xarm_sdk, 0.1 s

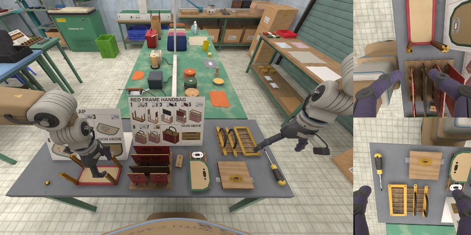R 332 -362 302, 0 0 -100, 0 100 0, 126, tips 0 -74 146, 0 74 147. L 307 279 209, 0 0 -100, 100 -1 0, 42, tips 0 35 147, 0 -23 147. Base. Head 0 48. Camera 94 -1 735, 67 0 -74, 0 -100 0
right.set_servo_cartesian([332.1, -361.9, 302.2, -180.0, 0.1, -179.9])
right.set_gripper_position(850)
right.move_thumb(0.0, -74.4, 146.1)
right.move_index(0.0, 73.7, 146.7)
left.set_servo_cartesian([306.8, 279.2, 209.2, -179.9, -0.2, 89.5])
left.set_gripper_position(282)
left.move_thumb(0.0, 35.1, 146.6)
left.move_index(0.0, -23.3, 147.1)
base.move(0.0, 0.0, 0.0)
head.move(0.0, 47.9)

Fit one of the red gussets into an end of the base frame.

right.set_servo_cartesian([332.2, -361.6, 302.2, -180.0, 0.1, -179.9])
right.move_index(0.0, 73.6, 146.8)
left.set_servo_cartesian([306.5, 260.8, 202.1, -179.8, -0.2, 89.9])
left.set_gripper_position(186)
left.move_thumb(0.0, 22.7, 146.1)
left.move_index(0.0, -19.2, 147.1)
